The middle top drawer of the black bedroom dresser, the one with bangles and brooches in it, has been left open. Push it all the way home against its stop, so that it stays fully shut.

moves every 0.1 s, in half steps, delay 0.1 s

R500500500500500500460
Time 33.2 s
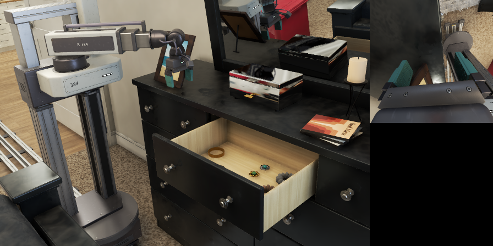C526 R486640635500600500424500435094e461591639

R502500487500496498460
R504500467497490496460
R505500440497484492500
R508500419494478489460
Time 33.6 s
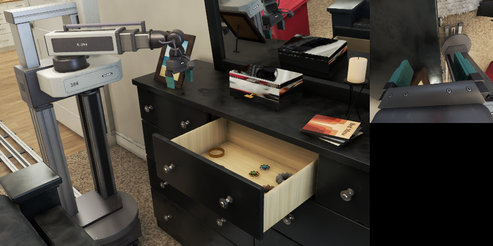C526 R486640628503600499429501430083e460591634

R509498405492474487460
R510498397491470485460
R511496392491468485460
R511496394491470485460
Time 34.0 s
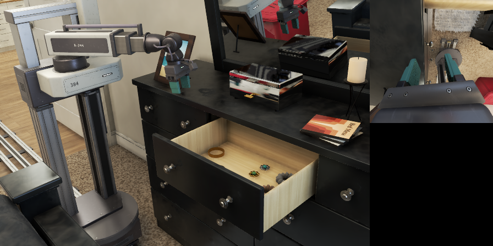C526 R488639607514599496446504416047e458591618

R514494396491470485460
R514494396491468483463
R512492398491468485500
R510492401489468486500
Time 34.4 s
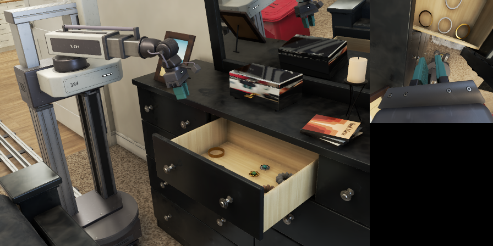C526 R490638585526596495468504405011e456591600

R511492403489470484500
R511492404491470483500
R511490406491470485500
R511490406491468485500
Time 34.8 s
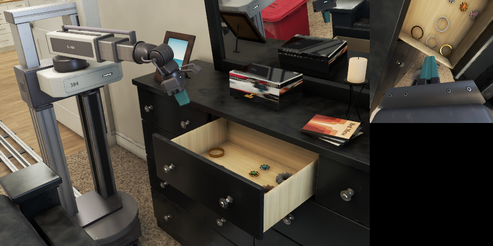C526 R493636564538592496491500400000e455591581

R508490411491468485500
R506488411491470485500
R506488411491470485500
R507488413491470485500
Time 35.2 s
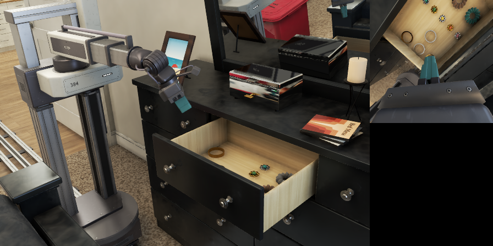C526 R494633542549587502517492402000e453591562

R505488418491470485500
R503488418491470485500
R501488418493468485500
R499488419493468485500
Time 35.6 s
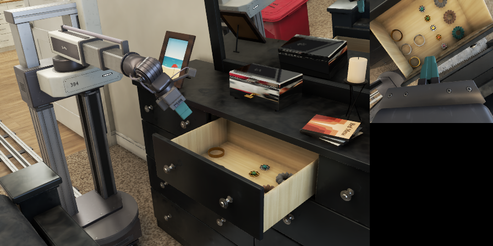C526 R495631526556582508536485408000e452591542

R498488421491470485500
R498486423491470483500
R497486425493470485500
R496490432494472487500
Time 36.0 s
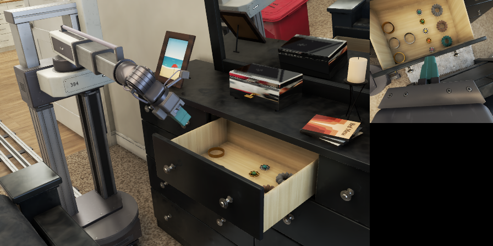C526 R494628509562576517554475419000e450591522

R496492444494478489500
R494492456496482491500
R497494474497490494500
R498498488
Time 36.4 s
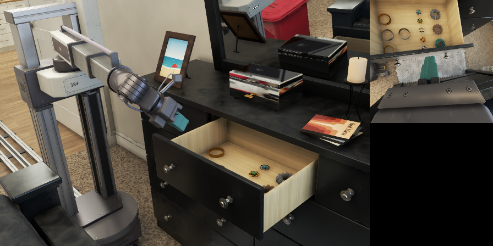C526 R493627499565573523562468429000e449591510

R500500500500500500500
hold
R500500500
R500502500
R500510500e500510500
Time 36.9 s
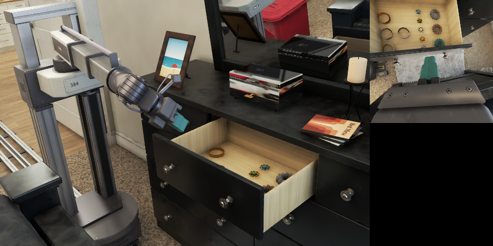C526 R493627500565573524562468429000e449591510

R500520500e502520500
R500532500e500530500
R500540500e502538500
R500550500e504542501
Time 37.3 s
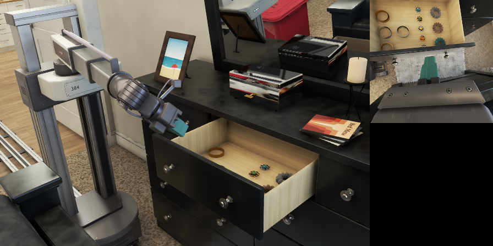C526 R493633500565573524562468428000e449598510

R500556500e506544501
R500556500e504544501
R500554500e502544500
R500552500e502544500
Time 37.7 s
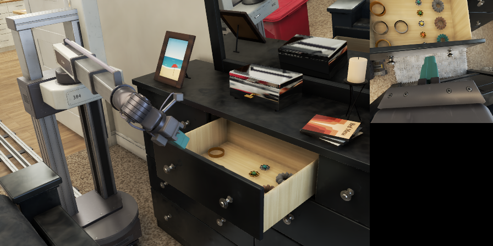C526 R493644500563574523563469429000e449608510

R500554500e502544500
R500554500e502544500
R500552500e502544500
R500552500e500544500
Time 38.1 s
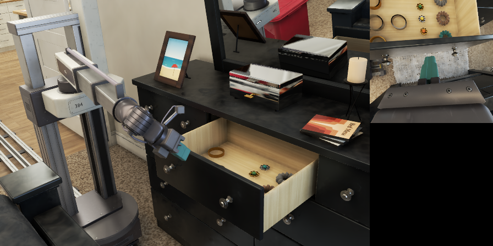C526 R493654500563574523563469429000e449618510

R500552500e500544500
R500554500e502544500
R500552500e502544500
R500552500e502544500
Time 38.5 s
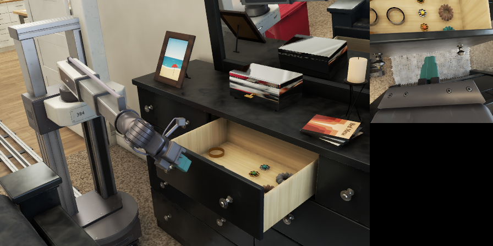C526 R493665500563574523563469429000e449628510

R500552498e502544500
R500552498e500544500
R500554500e502544500
R500554500e500544502
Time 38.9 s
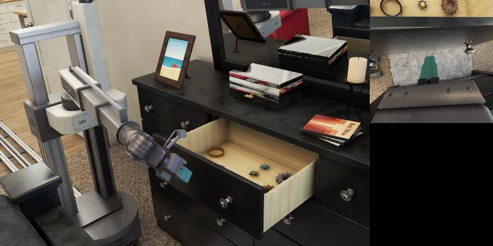C526 R493674499563574523563469429000e449638510

R500550500e500544500
R500542500e498544498
R500534500e496538499
R500520500e498522500
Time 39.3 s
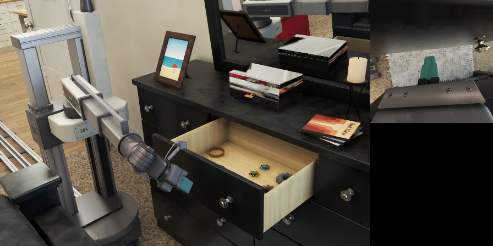C526 R493683499564573523562468428000e449647510

R500506500
hold
R500500500
hold
hold
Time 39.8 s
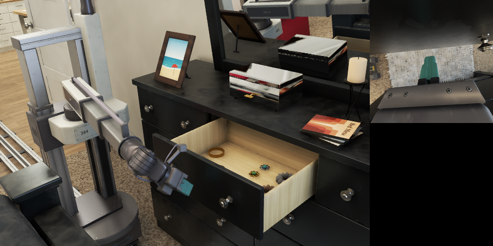C526 R493683500565573524562468428000e449648510

R515502514
R529502527
R537500534
R536500532
